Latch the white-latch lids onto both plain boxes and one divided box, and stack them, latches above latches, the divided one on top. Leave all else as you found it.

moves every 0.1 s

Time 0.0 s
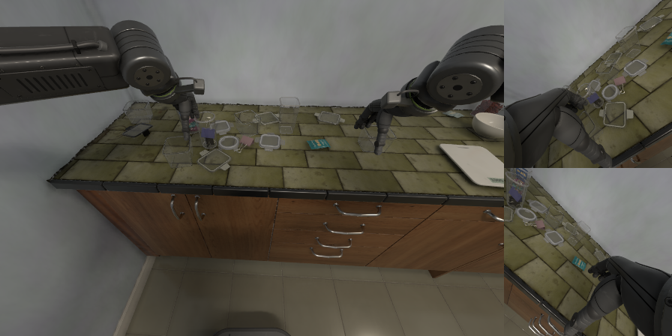C545 R566564340500600500498500600081t513490603i518589604m503590605r489590602l476588586e608505255 L460565353500600500502500400081t513510603i518411604m503410605r489410602l476412586e399519282 E500545

R500499499 L500499499
hold
R504498498501501500500
R509497497501503501500
R517494495502505501500e505502489
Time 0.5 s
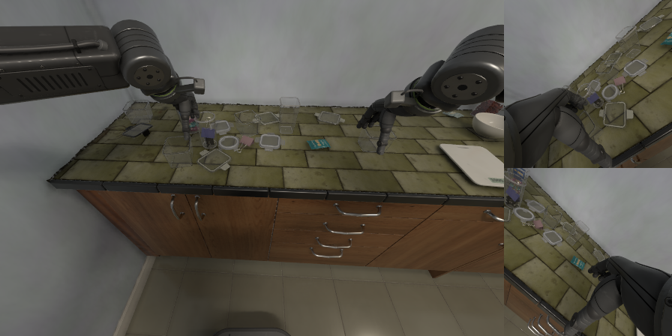C545 R568564340499600501500499600081t513490603i518589604m503590605r489590602l476588586e609506254 L460565353500600500502500400081t513510603i518411604m503410605r489410602l476412586e400519282 E500545

R524492494502507502500e507503484
R531491492503509503500e509505479
R536491489503511504500e512509476
R540492487503512505500e514512472
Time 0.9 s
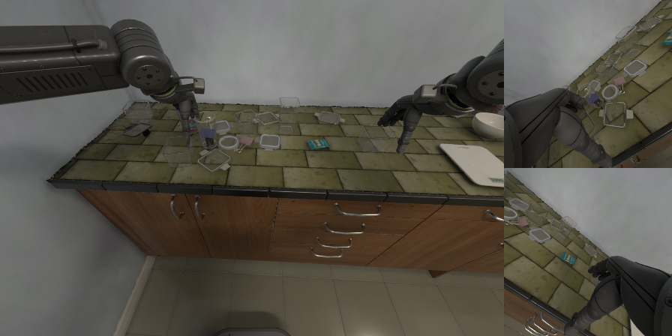C545 R579561338495600504511496599081t513490603i518589604m503590605r489590602l476588586e612507247 L460565353500600500502500400081t513510603i518411604m503410605r489410602l476412586e400519282 E500545

R542494484503513506500e516516470
R543497482503513508500e517522469
R541501481503513510500
R537506481503512511500
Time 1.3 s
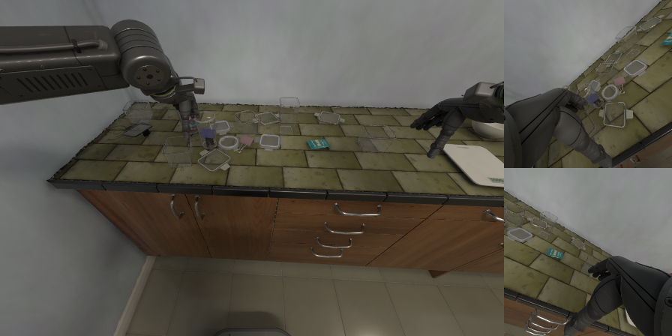C545 R593560332486599509527495596081t513490603i518589604m503590605r489590602l476588586e619515236 L460565353500600500502500400081t513510603i518411604m503410605r489410602l476412586e400519283 E500545

R530511482502510513500e518537475
R521516485502508514500e518543481 L499500499
R511520489501506515500e517547489
R500523494500503515500e515548497
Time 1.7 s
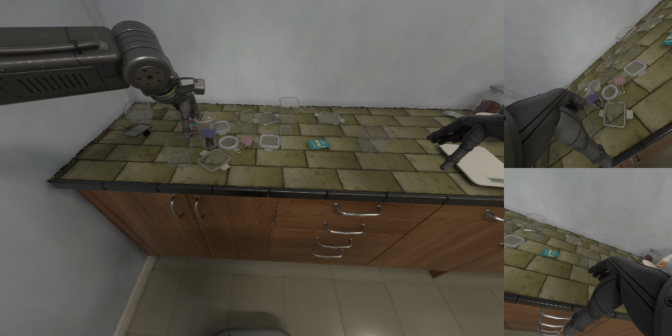C545 R600565329472595513536497593081t513490603i518589604m503590605r489590602l476588586e625529228 L460565353500600500502500400081t513510603i518411604m503410605r489410602l476412586e399520283 E500545

R488523500500499515500e513548505
R477522505500496514500e511548515
R466519509499492512500e509544523
R457514512499490510500e506537532
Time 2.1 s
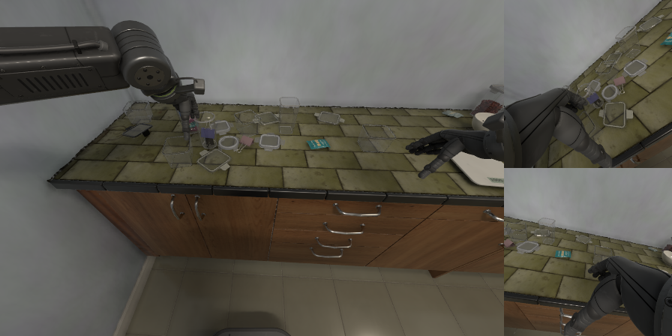C545 R593573330456589512533504594081t513490603i518589604m503590605r489590602l476588586e628545231 L460565353500600500502500400081t513510603i518411604m503410605r489410602l476412586e399520283 E500545

R451509514499487506500
R448504514499486503500
R447500513499485499500e497509543 Le501500501
R448495510500485496500e493500543
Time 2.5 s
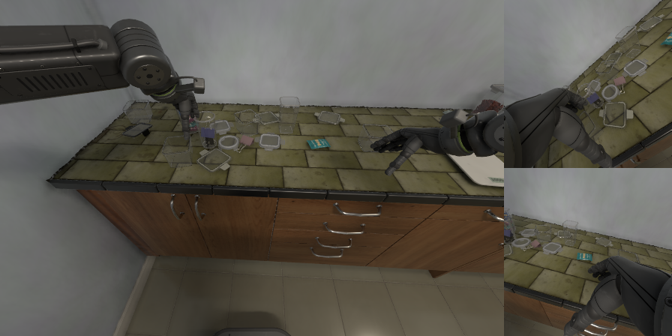C545 R575575334450586502516507598081t513490603i518589604m503590605r489590602l476588586e629553244 L460565353500600500502500400081t513510603i518411604m503410605r489410602l476412586e400520282 E500545

R450492508501485493500e492487542 L499499498e500500501
R454489506501486489500e490480540
R463489504501489487500e489472533
R471488502501491485500e488468528
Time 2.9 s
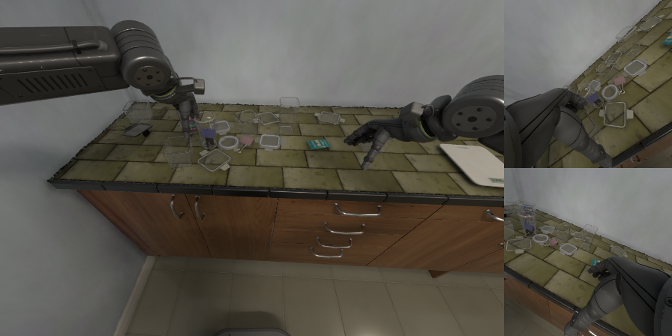C545 R560572336461592495500505600081t513490603i518589604m503590605r489590602l476588586e626548257 L460565353500600500502500400081t513510603i518411604m503410605r489410602l476412586e399520282 E500545

R479488501502493484500e488465521
R487488500502495484500e488465515
R494487499502497484500e488465510
R499487499502499485500e488465505
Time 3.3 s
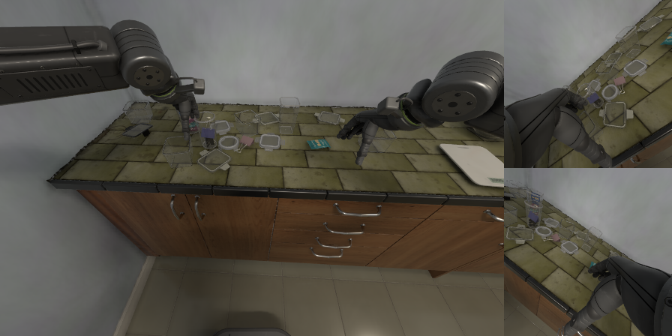C545 R556569337480598496495504600081t513490603i518589604m503590605r489590602l476588586e622536263 L460565352500600500502500400081t513510603i518411604m503410605r489410602l476412586e399520282 E500545

R503488499503500486500e489469502
R505488499503501487500e490472499
R506489498502501489500e491476498
R507490498502502491500e492480498
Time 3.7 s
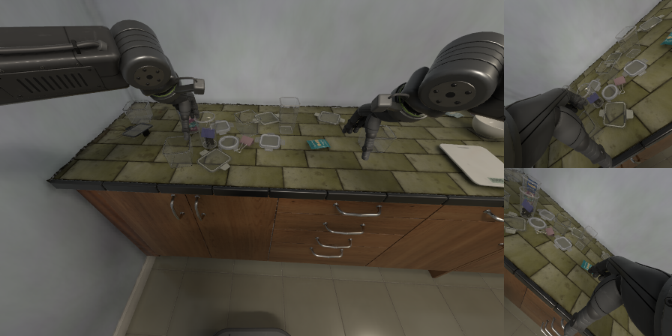C545 R559565337494600499497501600081t513490603i518589604m503590605r489590602l476588586e618526262 L460565353500600500502500400081t513510603i518411604m503410605r489410602l476412586e399520283 E500545

R506492498501502493500e494484498
R505495499501501495500e495489499
hold
R501498499
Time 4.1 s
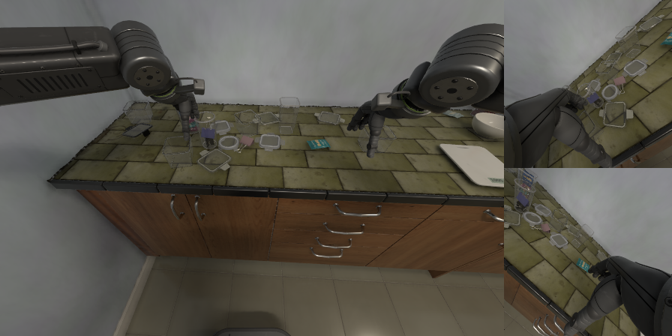C545 R560564337499600500498500600081t513490603i518589604m503590605r489590602l476588586e617522261 L460565353500600500502500400081t513510603i518411604m503410605r489410602l476412586e399520283 E500545

hold
hold
hold
hold
R499499498
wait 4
Rt500497499i500504498m500501499
Rt500490495i500511494m500507496r500504498l500502499
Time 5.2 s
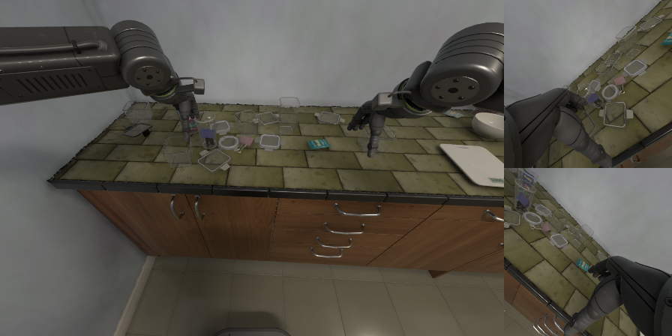C545 R560563337500600500498500600081t513489603i518589604m503590605r489590602l476588586e617522261 L460565353500600500502500400081t513510603i518411604m503410605r489410602l476412586e399520283 E500545

Rt500484491i500515491m500512493r500509495l499506496
Rt499483488i500519487m500517489r500516490l498513490
Rt499488490i500515488m500512491r500517488l498514487
Rm500510492r500512491l499510490
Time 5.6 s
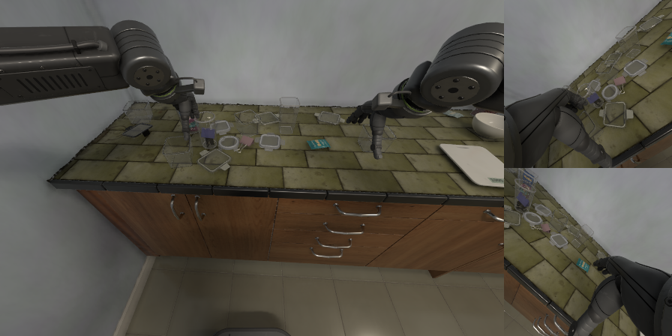C545 R560563337500600500498500600081t512470591i518608593m503606594r489607592l475600576e617522261 L460565353500600500502500400081t513510603i518411604m503410605r489410602l476412586e399520283 E500545

Rr500507494
Rt501499498l500503496
Rl499503496 L498500498
L489502495
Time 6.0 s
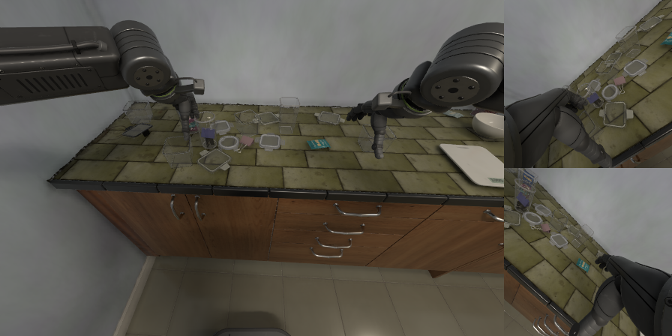C545 R560563337500600500498500600081t512469589i518610590m503610591r489611588l475602574e617522261 L460565352500600500502500400081t513510603i518411604m503410605r489410602l476412586e399520282 E500545

L477504491
R499499498l499503496 L460507485
L447509480e463519467
L439511477e459524460
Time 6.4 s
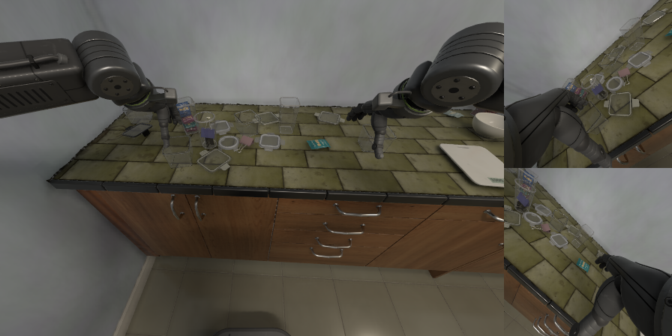C545 R560563336499600500498500600081t513469589i518610590m503611591r489611588l474604572e617522261 L446567347500600500502500400081t513510603i518411604m503410605r489410602l476412586e390524275 E500545

L437513476e461527456
L437513476
L439513477
L448510480
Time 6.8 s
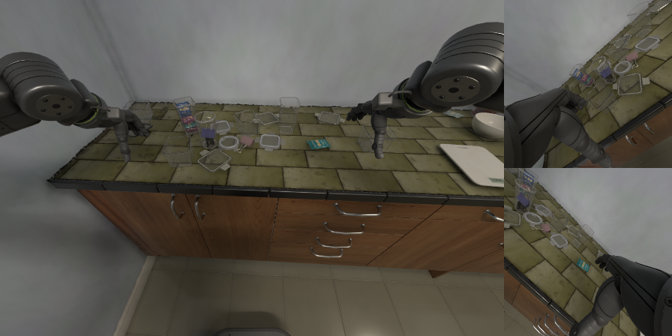C545 R560563337499600500498500600081t513469589i518610590m503611591r489611588l474604571e617522261 L425572340500600500501500400081t513510603i518411604m503410605r489410602l476412586e378535260 E500545

L460508484
L476504490
L489502495
hold
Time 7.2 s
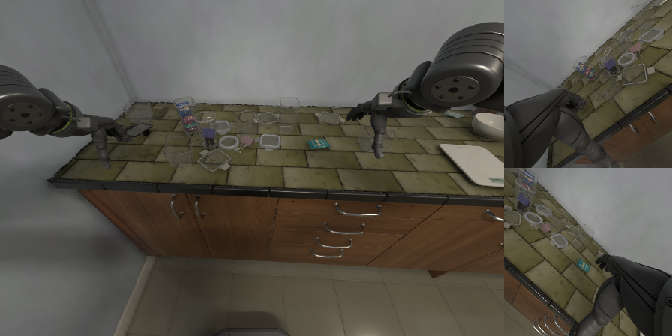C545 R560563337500600500498500600081t513469588i518610590m503611591r489611588l474604571e617522261 L417574337500600500501500400081t513510603i518411604m503410605r489410602l476412586e374541252 E500545

hold
hold
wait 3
L501498498
hold
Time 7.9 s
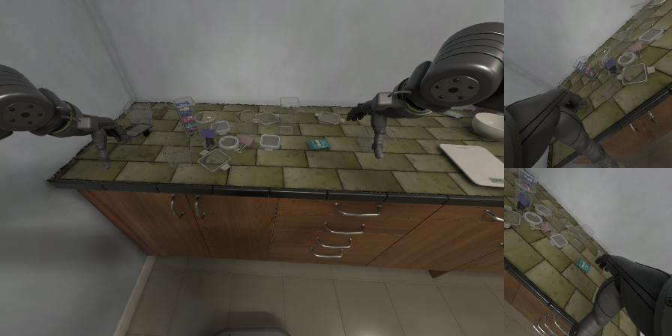C545 R560563337500600500498500600081t513469588i518610590m503611591r489611588l474605571e617522261 L417574337500600500502500400081t513510603i518411604m503410605r489410602l476412586e374541252 E500545

hold
hold
B500499501
B503494508
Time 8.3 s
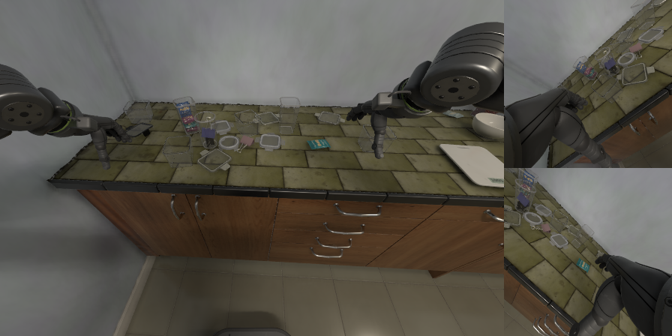C545 R561563337500600500498500600081t513469588i518610590m503611591r489611588l474605571e617522261 L417574336500600500502500400081t513510603i518411604m503410605r489410602l476412586e374541252 E500545

B508484522
B514473538
B520463551
B525455561
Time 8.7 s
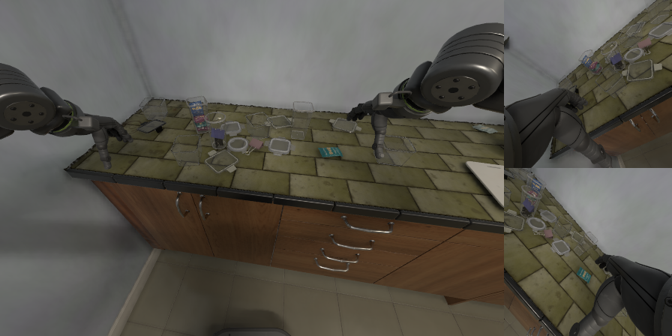C545 R561563337500600500498500600081t513469588i518610590m503611591r489611588l474605571e618522262 L418574337500600500502500400081t513510603i518411604m503410605r489410602l476412586e375541253 E500545

B527450568
B528448571
B528449570
B527453566
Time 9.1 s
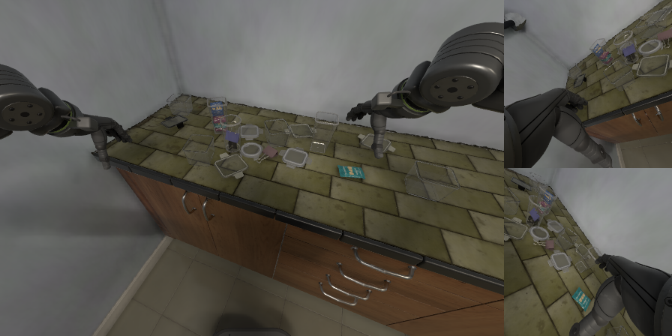C545 R560563337500600500498500600081t513469588i518610590m503611591r489611588l474605571e615522258 L417573337500600500502500400081t513510603i518411604m503410605r489410602l476412586e372541254 E500545

B523459558
B518466547
B512476533
B506488517
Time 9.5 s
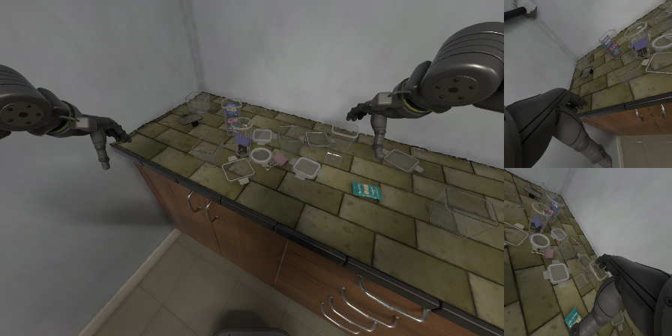C545 R560564336499600500498500600081t513469588i518610590m503611591r489611588l474605571e615522259 L416573336500600500502500400081t513510603i518411604m503410605r489410602l476412586e372541251 E500545

hold
hold
hold
hold
